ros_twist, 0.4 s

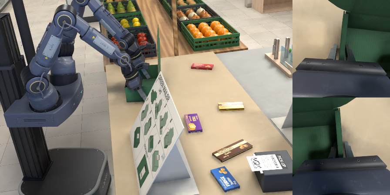R 554 -119 21, 41 1 -91, 6 -100 2, 20. L 540 131 23, 42 3 -91, 7 -100 0, 24. Base. Camera 797 -1678 859, -13 87 -47, 99 11 -9

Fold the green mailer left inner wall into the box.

right_twist: {linear: {x: 0.000, y: 0.000, z: -0.001}, angular: {x: 0.00, y: 0.00, z: 0.00}}
right_gripper: {position: 0.013}
left_twist: {linear: {x: 0.000, y: 0.000, z: 0.000}, angular: {x: 0.00, y: 0.00, z: 0.00}}
left_gripper: {position: 0.024}
cmd_vel: {linear: {x: 0.000, y: 0.000}, angular: {z: 0.000}}
